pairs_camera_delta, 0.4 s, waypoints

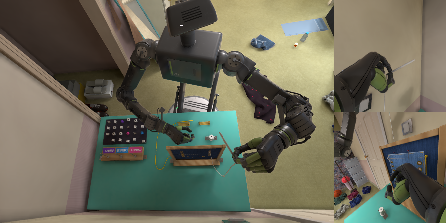R 133 114 1008, 92 1 39, 29 64 -71, 5, tips 18 32 106, 18 62 108, 6 43 74, -10 40 66, -21 39 59. L 181 131 546, -86 35 38, 26 -34 90, 0, tips 17 -38 106, 20 -52 107, 7 -45 63, -11 -42 56, -22 -42 51. Base. Camera 1206, -14 -40 -91

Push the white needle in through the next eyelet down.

R: position x=+27 y=+18 z=-1 rotation rx=-24.0 ry=-8.2 rz=+1.2 grip=-1 thumb thumb_x=+0 thumb_y=+0 thumb_z=+0 index index_x=+0 index_y=+0 index_z=+0 middle middle_x=+0 middle_y=+0 middle_z=-1 ring ring_x=+0 ring_y=+0 ring_z=+0 little little_x=+0 little_y=+0 little_z=+0 | L: position x=+2 y=+66 z=+136 rotation rx=-5.0 ry=+14.0 rz=+10.9 grip=+1 thumb thumb_x=+1 thumb_y=-7 thumb_z=-4 index index_x=+2 index_y=+9 index_z=-6 middle middle_x=+0 middle_y=+0 middle_z=+0 ring ring_x=+0 ring_y=+0 ring_z=+0 little little_x=+1 little_y=+0 little_z=+0 | base forward=+0 left=+0 turn_left=+0.0
